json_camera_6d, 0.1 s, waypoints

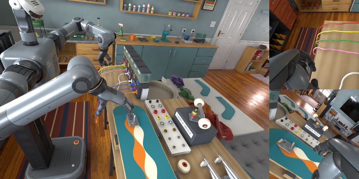R -81 90 555, -12 82 56, 97 -2 24, 96, tips 17 -13 122, 29 106 123, 6 107 125, -18 107 121. L -205 -184 1097, 40 82 40, 79 -10 -60, 8, tips 17 -29 108, 25 -64 109, 6 -44 75, -13 -40 67. Base. Camera 1570, 12 -82 -56
{"right": {"position": [-0.081, 0.090, 0.555], "rotation": [-0.211, -0.571, 0.793, 0.970, -0.021, 0.242], "gripper": 0.096, "thumb": [0.017, -0.013, 0.122], "index": [0.029, 0.106, 0.123], "middle": [0.006, 0.107, 0.125], "ring": [-0.018, 0.107, 0.121]}, "left": {"position": [-0.205, -0.184, 1.097], "rotation": [0.453, -0.564, 0.690, 0.794, -0.096, -0.600], "gripper": 0.008, "thumb": [0.017, -0.029, 0.108], "index": [0.025, -0.064, 0.109], "middle": [0.006, -0.044, 0.075], "ring": [-0.013, -0.040, 0.067]}, "base": [0.000, 0.000, 0.000]}

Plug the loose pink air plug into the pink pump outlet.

{"right": {"position": [-0.081, 0.090, 0.556], "rotation": [-0.210, -0.574, 0.791, 0.970, -0.023, 0.240], "gripper": 0.096, "thumb": [0.017, -0.013, 0.122], "index": [0.029, 0.106, 0.124], "middle": [0.006, 0.107, 0.125], "ring": [-0.018, 0.107, 0.121]}, "left": {"position": [-0.258, -0.193, 1.127], "rotation": [0.366, -0.207, 0.907, 0.854, -0.312, -0.416], "gripper": 0.008, "thumb": [0.017, -0.029, 0.108], "index": [0.025, -0.063, 0.109], "middle": [0.006, -0.044, 0.075], "ring": [-0.013, -0.040, 0.066]}, "base": [0.000, 0.000, 0.000]}
